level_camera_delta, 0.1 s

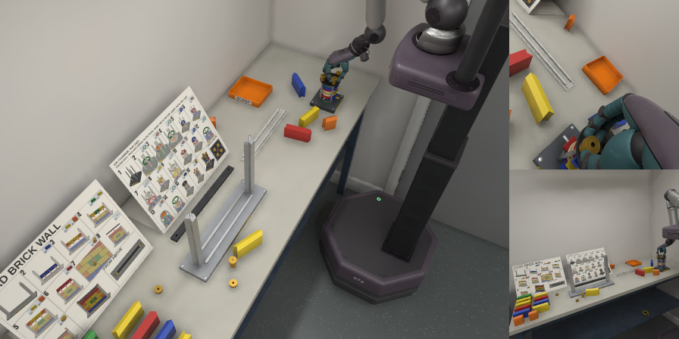R 321 1106 1423, -1 100 -1, -98 -1 18, 15, tips 15 31 124, 23 60 125, 6 63 124, -10 43 56, -22 42 51. Base. Camera 1258, 0 76 65, 100 0 0

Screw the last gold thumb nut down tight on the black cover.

R501500502501562499485t501518494i499492497m500492496r500500500l500500500 B500500500
